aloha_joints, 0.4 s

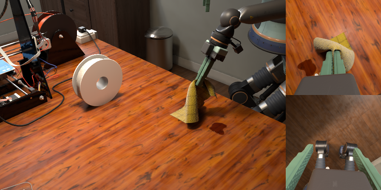R joints 119 0 -92 72 -61 97 -107, 408 51 979, 0 0 -100, 0 -100 0, 80. L joints -29 115 16 71 108 -56 15, 502 612 896, 43 19 -88, 39 -92 -1, 2. Torso joints 192. Camera 641 1621 1475, 4 -85 -53, -100 -3 -4
[-0.502, 2.004, 0.271, 1.241, 1.889, -0.981, 0.254, 0.03, 2.082, 0.002, -1.610, 1.251, -1.072, 1.693, -1.871, 1.00, 0.192]

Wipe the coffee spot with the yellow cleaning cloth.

[-0.607, 1.899, 0.230, 1.293, 1.812, -0.803, 0.275, 0.00, 2.082, 0.003, -1.610, 1.252, -1.072, 1.693, -1.871, 1.00, 0.192]
